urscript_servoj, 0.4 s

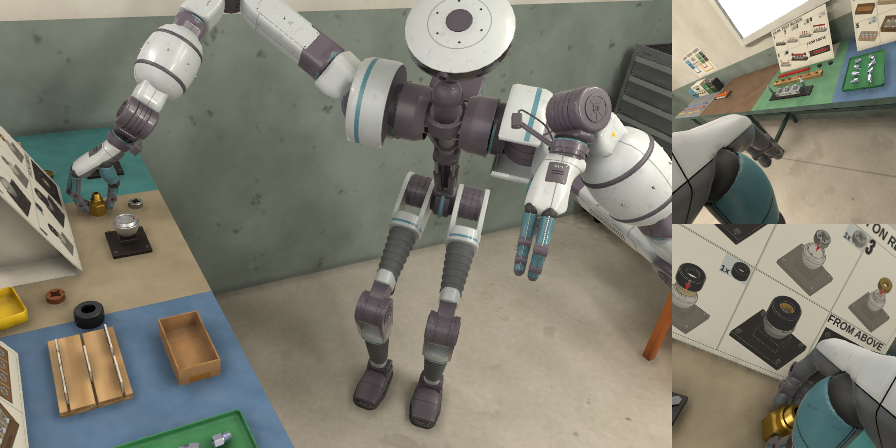R joints 47 123 -48 110 64 -36 89, 502 -786 830, 0 0 -100, 55 -84 0, 34, tips 22 29 153, 34 84 155, 9 84 154. L joints 104 52 -28 129 68 -115 53, 619 256 1081, 0 0 -100, -100 0 0, 119, tips 21 14 152, 30 -130 154, 6 -130 154. Torso joints 280. Base. Camera 1646 207 1675, -82 -25 -52, -34 94 8
servoj([0.8182, 2.1403, -0.8364, 1.9201, 1.1170, -0.6328, 1.5587]) # right
rq_move(182) # right
set_thumb([0.022, 0.029, 0.153]) # right
set_index([0.034, 0.084, 0.155]) # right
set_middle([0.009, 0.084, 0.154]) # right
servoj([1.8082, 0.9156, -0.4947, 2.2497, 1.1950, -2.0094, 0.9254]) # left
rq_move(0) # left
set_thumb([0.021, 0.014, 0.152]) # left
set_index([0.030, -0.130, 0.154]) # left
set_middle([0.006, -0.130, 0.154]) # left
set_torso([0.280])
set_base([0.000, 0.000, 0.0000])

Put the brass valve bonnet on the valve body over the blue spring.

servoj([0.8206, 2.1530, -0.8334, 1.9231, 1.1347, -0.6317, 1.5471]) # right
rq_move(216) # right
set_thumb([0.023, 0.049, 0.149]) # right
set_index([0.033, 0.074, 0.153]) # right
set_middle([0.008, 0.075, 0.151]) # right
servoj([1.8072, 0.9170, -0.4933, 2.2502, 1.1959, -2.0086, 0.9250]) # left
set_base([0.000, 0.000, -0.0001])
